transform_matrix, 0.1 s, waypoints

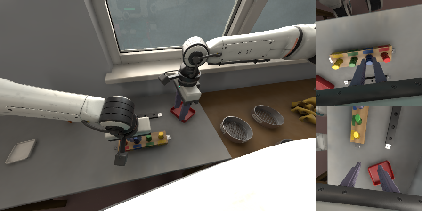R 389 -200 113, 0 0 -100, 99 -11 0, 56. L 350 12 59, 22 -2 -98, 12 99 0, 22. Base. Camera 142 -23 493, 62 -19 -76, -30 -95 0
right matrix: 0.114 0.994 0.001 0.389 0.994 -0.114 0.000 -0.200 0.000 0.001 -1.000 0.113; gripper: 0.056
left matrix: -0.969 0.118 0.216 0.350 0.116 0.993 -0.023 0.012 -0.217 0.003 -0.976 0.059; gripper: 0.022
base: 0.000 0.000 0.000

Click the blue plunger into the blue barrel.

right matrix: 0.114 0.993 -0.002 0.390 0.993 -0.114 -0.001 -0.201 -0.001 -0.002 -1.000 0.113
left matrix: -0.972 0.114 0.203 0.349 0.112 0.993 -0.021 0.013 -0.204 0.002 -0.979 0.056; gripper: 0.010
base: 0.000 0.000 0.001
